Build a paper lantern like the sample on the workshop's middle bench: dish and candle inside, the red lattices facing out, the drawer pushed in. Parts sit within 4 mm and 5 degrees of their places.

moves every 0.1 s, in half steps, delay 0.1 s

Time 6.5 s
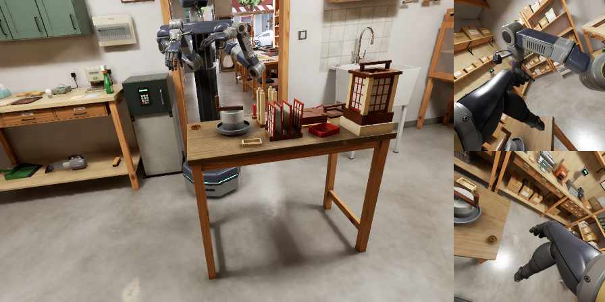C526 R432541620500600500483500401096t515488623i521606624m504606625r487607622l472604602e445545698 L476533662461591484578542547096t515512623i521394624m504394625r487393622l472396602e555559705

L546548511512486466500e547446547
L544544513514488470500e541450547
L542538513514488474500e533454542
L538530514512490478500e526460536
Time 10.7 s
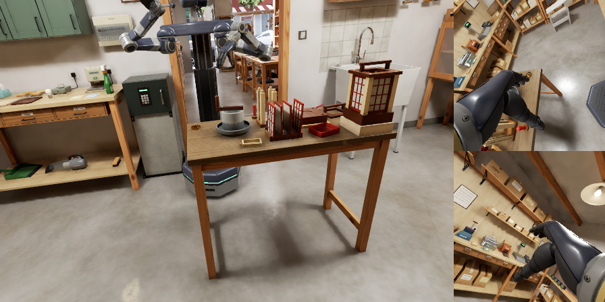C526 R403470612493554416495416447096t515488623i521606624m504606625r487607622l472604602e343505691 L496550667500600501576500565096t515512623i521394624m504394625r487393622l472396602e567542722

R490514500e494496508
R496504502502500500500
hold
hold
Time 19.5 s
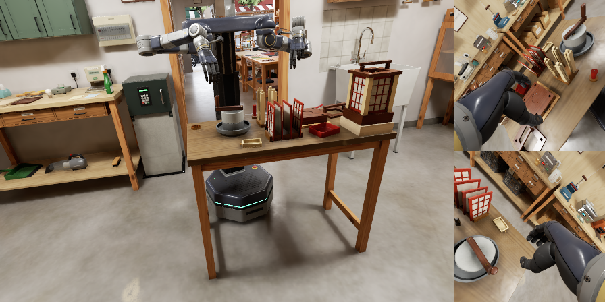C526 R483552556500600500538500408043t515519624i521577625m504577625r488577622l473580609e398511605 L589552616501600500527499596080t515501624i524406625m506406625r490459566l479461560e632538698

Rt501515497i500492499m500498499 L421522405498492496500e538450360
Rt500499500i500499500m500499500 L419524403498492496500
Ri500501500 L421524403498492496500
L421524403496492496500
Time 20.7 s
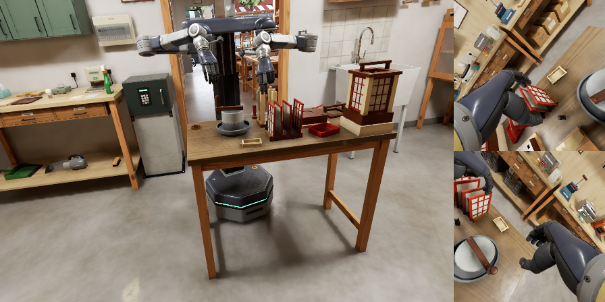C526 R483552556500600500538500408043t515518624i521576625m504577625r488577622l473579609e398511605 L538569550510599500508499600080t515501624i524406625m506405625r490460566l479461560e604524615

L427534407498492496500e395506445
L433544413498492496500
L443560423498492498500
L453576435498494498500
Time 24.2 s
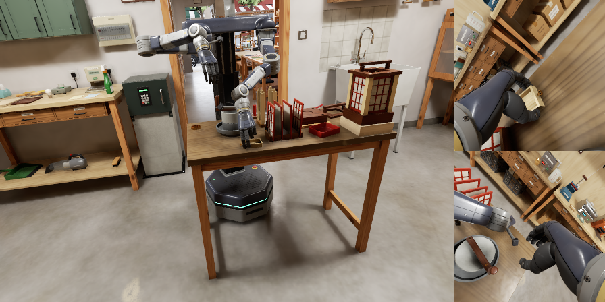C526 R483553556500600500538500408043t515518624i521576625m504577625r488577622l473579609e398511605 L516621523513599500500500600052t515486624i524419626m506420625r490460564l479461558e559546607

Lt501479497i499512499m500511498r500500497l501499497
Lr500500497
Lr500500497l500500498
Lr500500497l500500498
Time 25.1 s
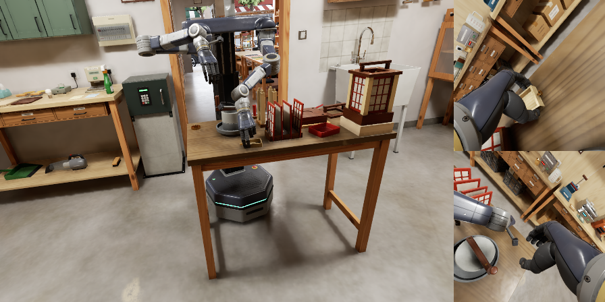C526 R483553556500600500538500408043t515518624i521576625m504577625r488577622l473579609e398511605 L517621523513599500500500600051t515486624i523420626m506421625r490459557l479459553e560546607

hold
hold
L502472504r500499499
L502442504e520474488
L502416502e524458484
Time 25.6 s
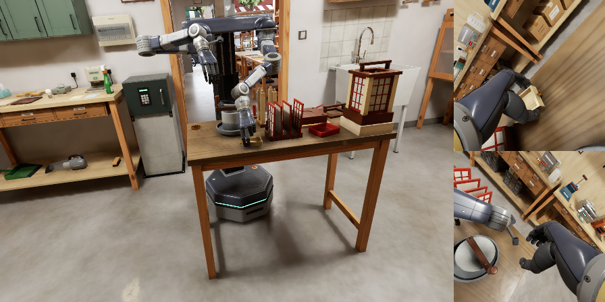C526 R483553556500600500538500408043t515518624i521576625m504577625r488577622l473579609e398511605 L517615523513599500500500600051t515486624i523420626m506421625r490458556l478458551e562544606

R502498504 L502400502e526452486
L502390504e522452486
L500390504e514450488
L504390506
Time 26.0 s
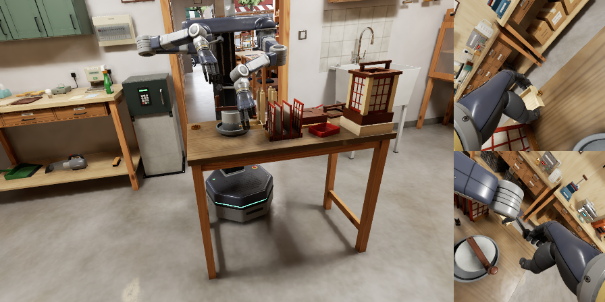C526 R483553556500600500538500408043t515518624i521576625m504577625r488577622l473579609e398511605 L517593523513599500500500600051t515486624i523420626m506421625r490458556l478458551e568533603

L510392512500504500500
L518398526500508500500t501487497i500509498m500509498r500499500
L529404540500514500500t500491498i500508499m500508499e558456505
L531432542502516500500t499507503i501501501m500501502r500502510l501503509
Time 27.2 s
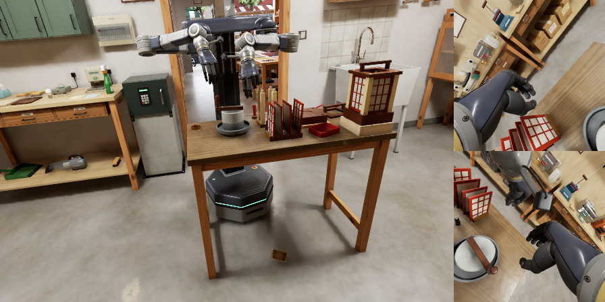C526 R483553556500600500538500408043t515518624i521576625m504577625r488577622l473579609e398511605 L523567531513599499510499600005t515463624i524443625m506443625r490460566l479461560e582521605

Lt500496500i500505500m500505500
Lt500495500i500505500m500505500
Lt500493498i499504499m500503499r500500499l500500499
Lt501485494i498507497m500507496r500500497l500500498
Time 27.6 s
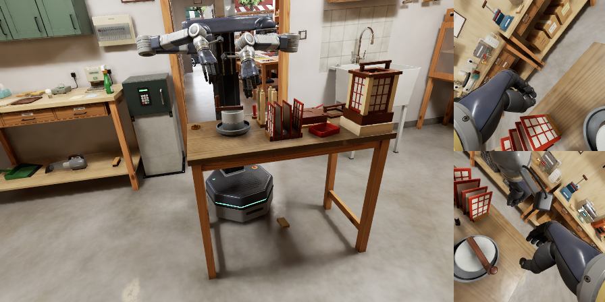C526 R483553556500600500538500408043t515518624i521576625m504577625r488577622l473579609e398511605 L523567531513599499510499600000t515458625i524448626m506448625r490460566l479461560e582521605

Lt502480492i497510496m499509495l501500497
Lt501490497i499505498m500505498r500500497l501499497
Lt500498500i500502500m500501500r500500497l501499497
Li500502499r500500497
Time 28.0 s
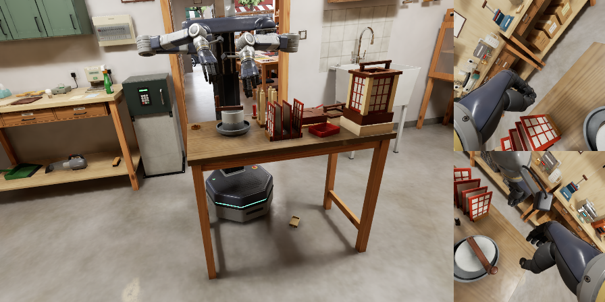C526 R483553556500600500538500408043t515518624i521576625m504577625r488577622l473579609e398511605 L523567531513599499510499600000t515456624i524449625m506449625r490460562l479461556e582521605

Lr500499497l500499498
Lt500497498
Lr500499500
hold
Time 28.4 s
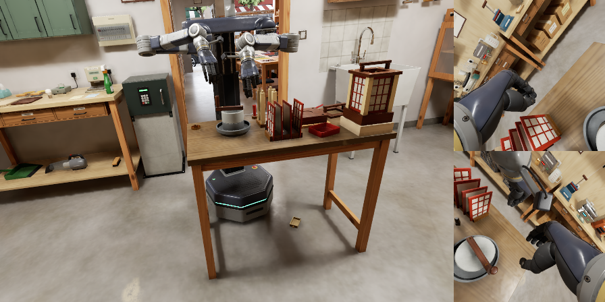C526 R483553556500600500538500408043t515518624i521576625m504577625r488577622l473579609e398511605 L523567531513599499510499600000t515457624i524449625m506449625r490459560l479460554e582521605

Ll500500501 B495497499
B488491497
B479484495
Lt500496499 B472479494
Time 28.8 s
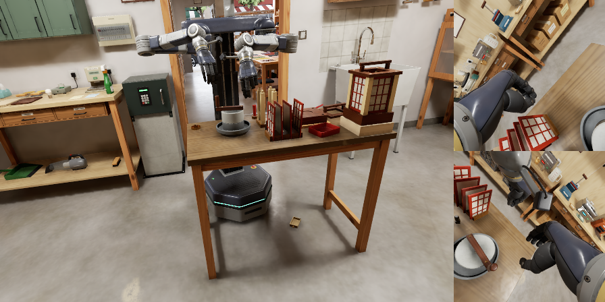C526 R478553559500600500538500407043t515518624i521576625m504577625r488577622l473579609e392511609 L517567533513599499511499599000t515457624i524449625m506449625r490458560l479460555e577521607

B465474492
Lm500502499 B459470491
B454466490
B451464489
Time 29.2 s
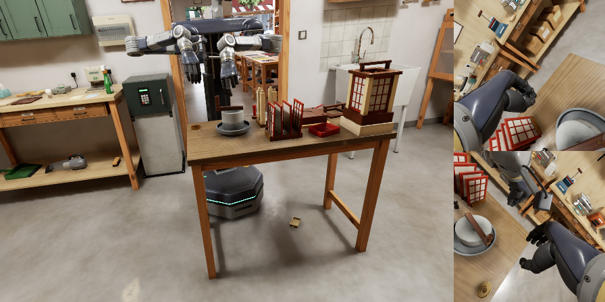C526 R455553572500600500535500406043t515518624i521576625m504577625r488577622l473579609e371511624 L494567545513599499513499599000t515457624i524449625m507449625r490458560l479460555e556521617

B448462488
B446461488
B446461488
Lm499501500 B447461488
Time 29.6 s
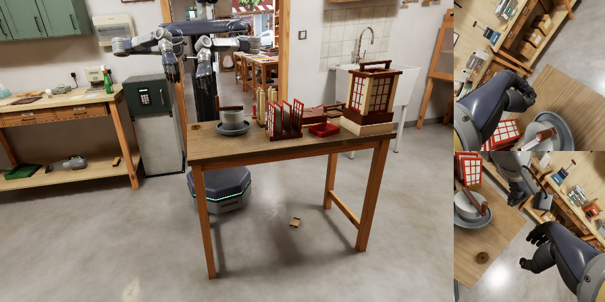C526 R426553589500600500532500405043t515518624i521576625m504577625r488577622l473579609e345511644 L464567561513599498517499599000t515457624i524449625m507449625r490458560l479460555e529521630

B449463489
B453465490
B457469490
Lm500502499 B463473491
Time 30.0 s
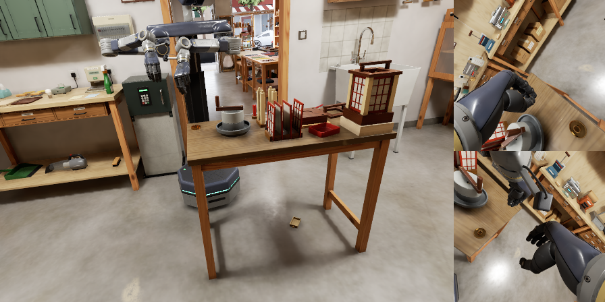C526 R401553605500600500529500404043t515518624i521576625m504577625r488577622l473579609e322511662 L438566576513599498520500598000t515457624i524449625m506449625r490458560l479460555e505521643

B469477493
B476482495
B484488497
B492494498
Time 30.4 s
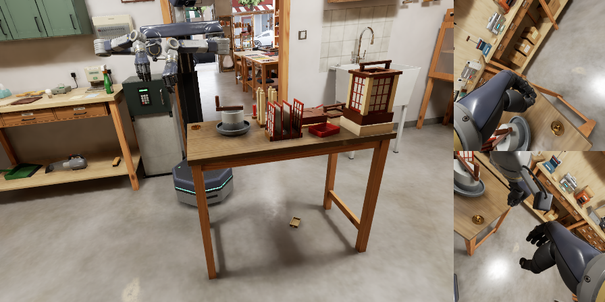C526 R388553614501600500527500404043t515518624i521576625m504577625r488577622l473579609e310511672 L424566584513599497522500598000t515457624i524449625m506449625r490458560l479460555e493522650

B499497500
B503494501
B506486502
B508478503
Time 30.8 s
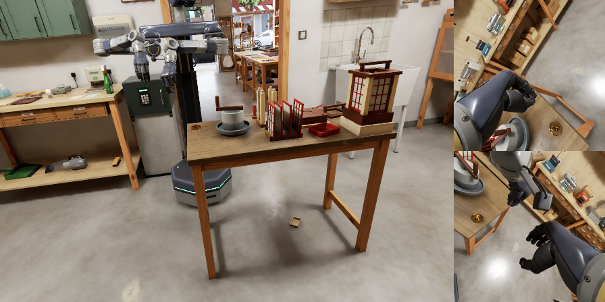C526 R387552612500600500527500404043t515518624i521576625m504577625r488577622l473579609e307511670 L423567582513599498522500598000t515457624i524449625m506449625r490458560l479460555e490522648

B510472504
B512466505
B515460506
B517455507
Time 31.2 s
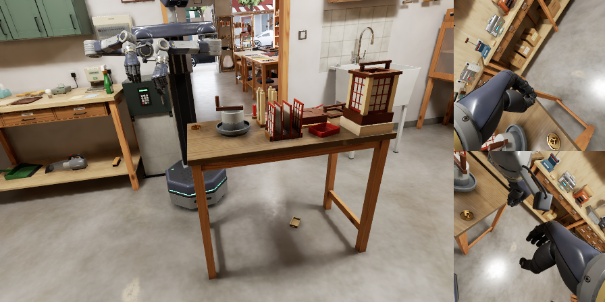C526 R375552603500600500528500404043t515518624i521576625m504577625r488577622l473579609e295511660 L411566573513599498520500598000t515457624i524449625m506449625r490458560l479460555e478521640

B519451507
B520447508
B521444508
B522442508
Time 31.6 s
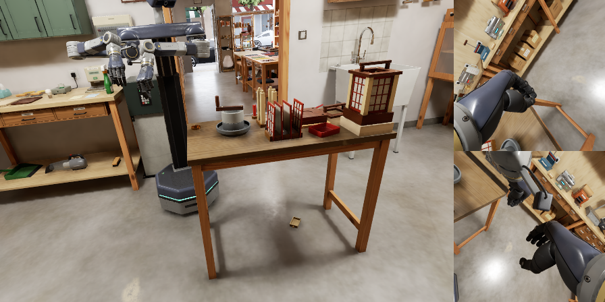C526 R358553586500600500531500405043t515518624i521576625m504577625r488577622l473579609e277511642 L396567558513599498518499598000t515457624i524449625m506449625r490458560l479460555e461521627

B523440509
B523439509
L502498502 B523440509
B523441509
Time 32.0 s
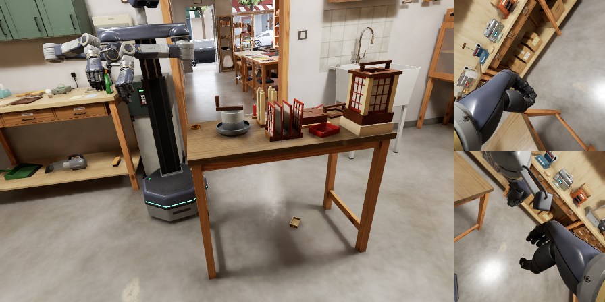C526 R339553567500600500533500406043t515518624i521576625m504577625r488577622l473579609e257511621 L377567540513599499515499599000t515457624i524449625m506449625r490458560l479460555e441521610

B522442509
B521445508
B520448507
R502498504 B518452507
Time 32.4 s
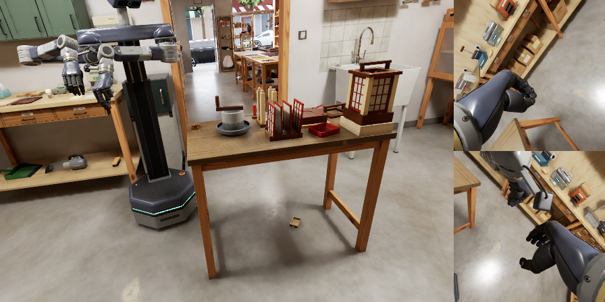C526 R322553549500600500536500407043t515518624i521576625m504577625r488577622l473579609e238511600 L361567523513599499513499599000t515457624i524449625m506449625r490458560l479460555e423521595

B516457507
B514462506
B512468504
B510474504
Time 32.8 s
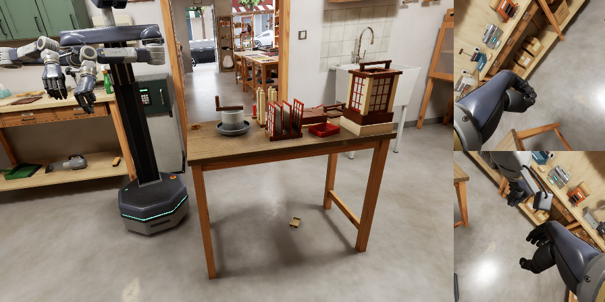C526 R310553536500600500537500407043t515518624i521576625m504577625r488577622l473579609e226511586 L350567511513599499511499599000t515457624i524449625m506449625r490458560l479460555e411521584

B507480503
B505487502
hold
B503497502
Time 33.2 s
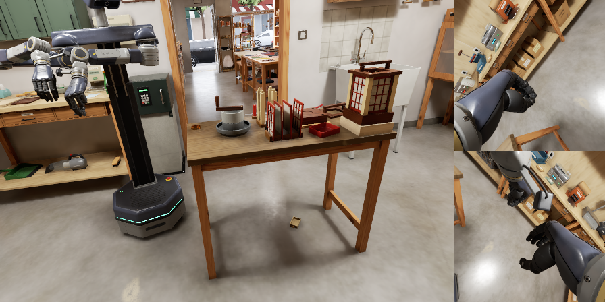C526 R306553532500600500538500407043t515518624i521576625m504577625r488577622l473579609e222511581 L346567506514599499510499599000t515457624i524449625m506449625r490458560l479460555e407521580

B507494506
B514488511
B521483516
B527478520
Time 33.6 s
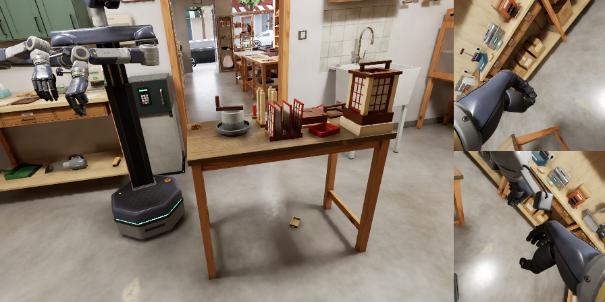C526 R308552525500600500541500409043t515518624i521576625m504577625r488577622l473579609e222511571 L349566501513599499507500600000t515457624i524449625m506449625r490458560l479460555e406521575

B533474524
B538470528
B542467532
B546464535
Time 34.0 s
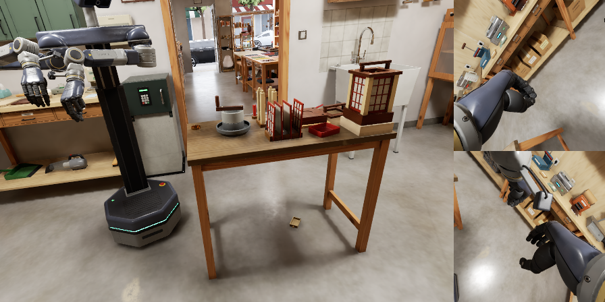C526 R314553503500600500548500412043t515518624i521576625m504577625r488577622l473579609e224511542 L356567482513599501499500600000t515457624i524449625m506449625r490458560l479460555e407521562

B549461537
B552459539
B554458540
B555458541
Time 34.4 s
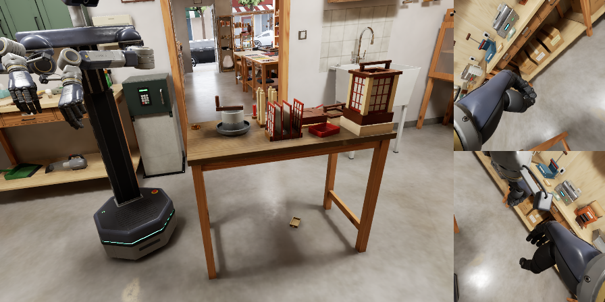C526 R324553474500600500558500419043t515518624i521576625m504577625r488577622l473579609e230511502 L369567458513599502487499599000t515457624i524449625m506449625r490458560l479460555e410521544

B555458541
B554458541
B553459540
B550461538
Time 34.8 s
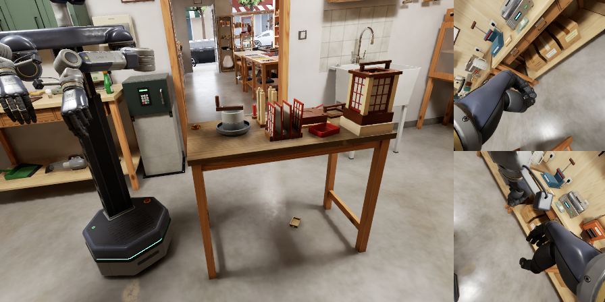C526 R340553445500600500568500427043t515518624i521576625m504577625r488577622l473579609e243511461 L386567435513599504474499597000t515457624i524449625m506449625r490458560l479460555e416521525

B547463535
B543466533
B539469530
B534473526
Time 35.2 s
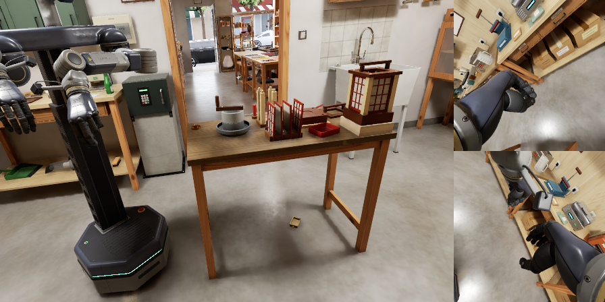C526 R354553423500600500575500434043t515518624i521576625m504577625r488577622l473579609e257511429 L401567418512599505465499594000t515457624i524449625m506449625r490458560l479460555e422521511

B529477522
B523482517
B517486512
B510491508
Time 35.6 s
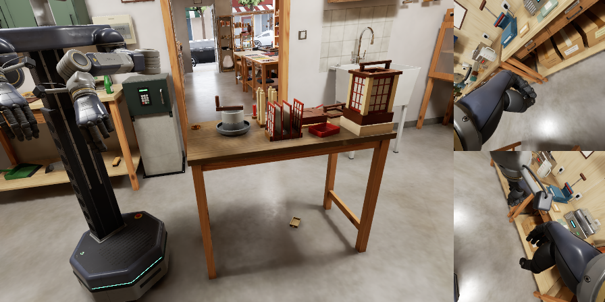C526 R364553411500600500579500439043t515518624i521576625m504577625r488577622l473579609e265511412 L411567409512599506460499591000t515457624i524449625m506449625r490458560l479460555e427521503

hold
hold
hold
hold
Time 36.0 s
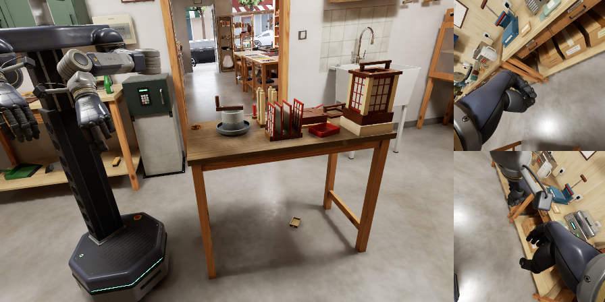C526 R364552411500600500579500439043t515518624i521576625m504577625r488577622l473579609e266511411 L411566409512599506459500591000t515457624i524449625m506449625r490458560l479460555e427521502

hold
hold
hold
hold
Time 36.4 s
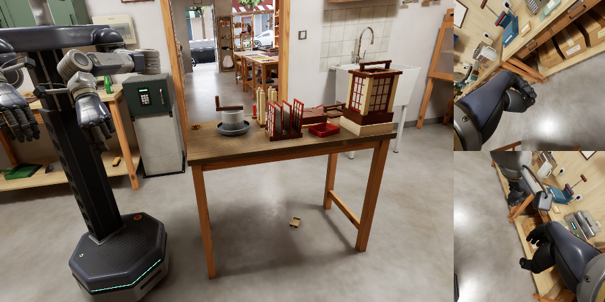C526 R364553410500600500579500439043t515518624i521576625m504577625r488577622l473579609e266511411 L411567408512599506459499591000t515457624i524449625m506449625r490458560l479460555e426521502

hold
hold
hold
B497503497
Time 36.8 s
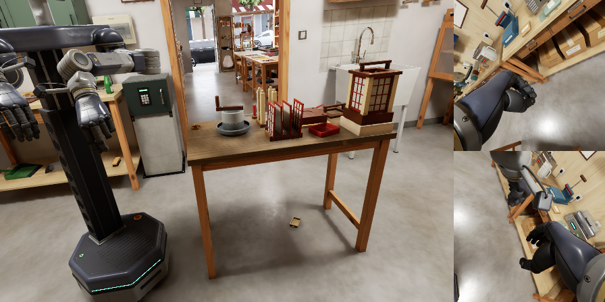C526 R364553411500600500579500439043t515518624i521576625m504577625r488577622l473579609e266511411 L411566408512599506459500591000t515457624i524449625m506449625r490458560l479460555e427521502

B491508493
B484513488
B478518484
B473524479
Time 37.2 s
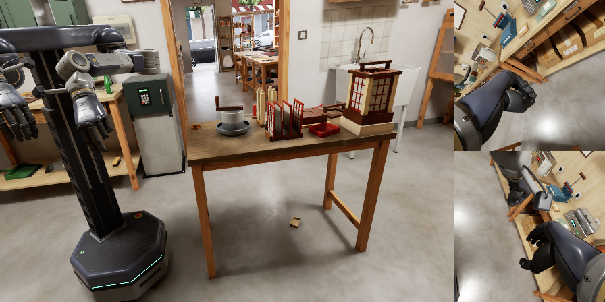C526 R359553417500600500577500436043t515518624i521576625m504577625r488577622l473579609e261511421 L406567413512599506462499593000t515457624i524449625m506449625r490458560l479460555e424521507

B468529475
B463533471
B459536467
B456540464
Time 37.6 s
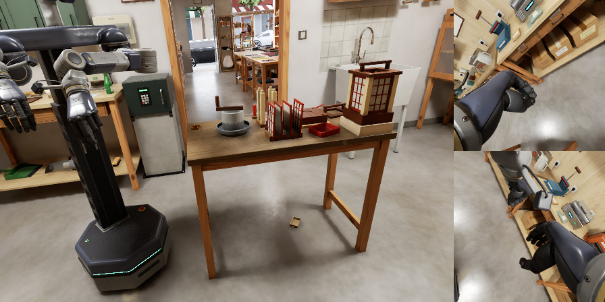C526 R345553436500600500571500430043t515518624i521576625m504577625r488577622l473579609e248511448 L392567428513599505470499595000t515457624i524449625m506449625r490458560l479460555e418521519

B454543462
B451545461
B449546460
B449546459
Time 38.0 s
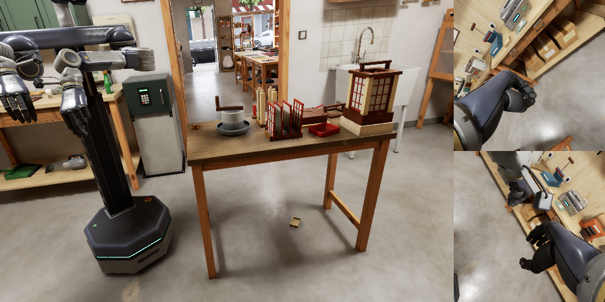C526 R330553463500600500562500422043t515518624i521576625m504577625r488577622l473579609e235511486 L375566449513599503482499598000t515457624i524449625m506449625r490458560l479460555e412521537

B449547459
B450546459
B451545460
B453542463
